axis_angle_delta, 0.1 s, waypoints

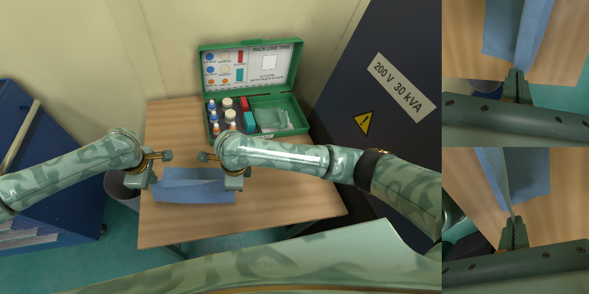R 349 -105 108, 6 -6 -100, 97 -24 7, 2. L 405 141 112, 9 -7 -99, -97 23 -10, 2. Base. Head -11 56. Camera 105 -14 687, 55 -11 -83, -20 -98 0

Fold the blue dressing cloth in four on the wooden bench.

right position: 0.6 -0.1 -0.4; rotation: 0.19 0.98 0.07 1.8; gripper: 0.4
left position: 0.8 -0.2 -0.3; rotation: 0.18 0.98 -0.09 1.9; gripper: 0.4
base: 0.0 0.0 0.1
head: 1.0 -0.1
